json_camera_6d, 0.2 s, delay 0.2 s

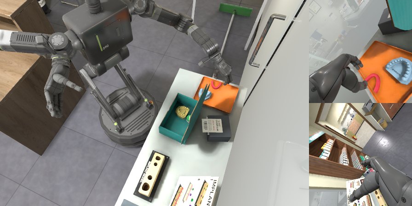R -290 -6 734, 65 69 -33, -71 70 5, 96, tips 15 -12 123, 21 106 124, 4 106 125, -13 107 122, -28 104 102. L 386 -133 1289, 13 48 87, -74 -54 41, 45, tips 15 -17 124, 24 -77 125, 6 -77 126, -10 -40 66, -21 -39 60. Base. Camera 1135, -5 -50 -86
{"right": {"position": [-0.290, -0.006, 0.734], "rotation": [-0.267, -0.199, -0.943, -0.711, 0.701, 0.053], "gripper": 0.096, "thumb": [0.015, -0.012, 0.123], "index": [0.021, 0.106, 0.124], "middle": [0.004, 0.106, 0.125], "ring": [-0.013, 0.107, 0.122], "little": [-0.028, 0.104, 0.102]}, "left": {"position": [0.386, -0.133, 1.289], "rotation": [-0.662, 0.693, -0.286, -0.738, -0.536, 0.411], "gripper": 0.045, "thumb": [0.015, -0.017, 0.124], "index": [0.024, -0.077, 0.125], "middle": [0.006, -0.077, 0.126], "ring": [-0.010, -0.040, 0.066], "little": [-0.021, -0.039, 0.060]}, "base": [0.000, 0.000, 0.000]}

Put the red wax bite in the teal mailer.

{"right": {"position": [-0.290, -0.006, 0.734], "rotation": [-0.268, -0.199, -0.943, -0.711, 0.701, 0.054], "gripper": 0.096, "thumb": [0.015, -0.012, 0.123], "index": [0.021, 0.106, 0.124], "middle": [0.004, 0.106, 0.125], "ring": [-0.013, 0.107, 0.122], "little": [-0.028, 0.104, 0.102]}, "left": {"position": [0.387, -0.125, 1.303], "rotation": [-0.656, 0.698, -0.289, -0.744, -0.530, 0.408], "gripper": 0.035, "thumb": [0.015, -0.022, 0.124], "index": [0.024, -0.072, 0.125], "middle": [0.006, -0.071, 0.125], "ring": [-0.010, -0.040, 0.066], "little": [-0.021, -0.039, 0.059]}, "base": [0.000, 0.000, 0.000]}
